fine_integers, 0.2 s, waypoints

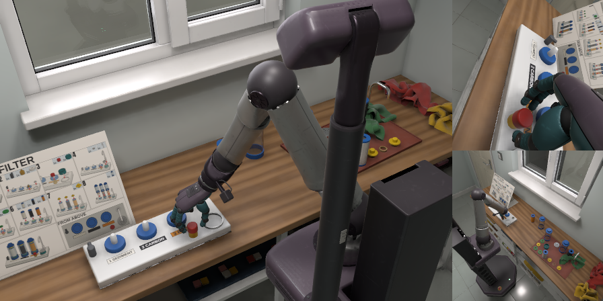R 393 245 876, 2 -2 -100, 27 96 -1, 39, tips 15 19 124, 24 74 126, 6 74 125, -10 40 66, -22 39 59. Base. Camera -507 595 1868, 70 -37 -61, -49 -87 -4
39286,24527,87553,4282,30909,-262,3924,1507,1950,12445,2364,7358,12561,635,7390,12539,-991,4013,6607,-2168,3897,5923,0,0,0

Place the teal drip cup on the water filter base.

39673,23166,92553,4282,30932,-180,6514,1507,650,12445,2364,8659,12561,635,8690,12539,-994,4021,6539,-2082,3879,5833,-16,-45,-1
